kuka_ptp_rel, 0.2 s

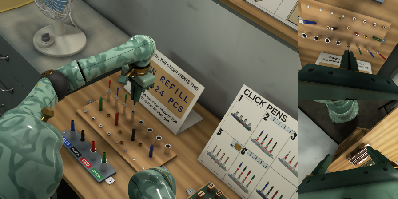R joints 127 12 -97 113 144 -95 125, 349 7 243, 0 0 -100, 0 100 0, 110. L joints 50 67 -19 73 116 -136 71, 453 600 131, -1 1 -100, -50 87 1, 4. Torso joints 291. Base. Camera 166 -478 1159, 22 70 -68, 97 -21 10

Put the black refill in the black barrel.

L: PTP_REL {A1 4.53, A2 3.90, A3 -4.01, A4 3.16, A5 8.36, A6 -4.83, A7 6.14}
L: GRIP(0.0)
